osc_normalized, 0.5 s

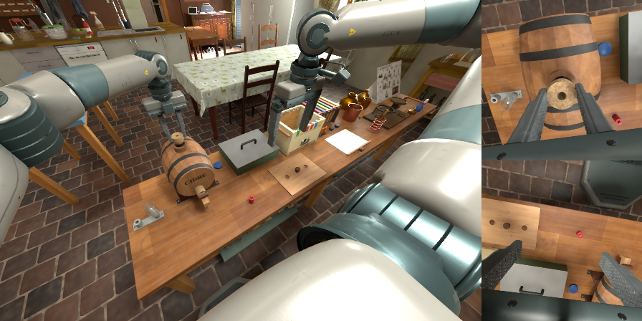R 385 -404 409, 0 0 -100, 0 100 0, 128. L 702 -121 317, 0 0 -100, -3 -100 0, 45. Base. Camera 122 -48 729, 57 -38 -73, -55 -83 0

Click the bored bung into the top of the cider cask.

[0.000, 0.000, 0.000, 0.000, 0.000, 0.000, -1.00, -0.001, 0.001, -0.125, -0.003, -0.005, -0.007, 0.09, 0.000, 0.000, 0.000]
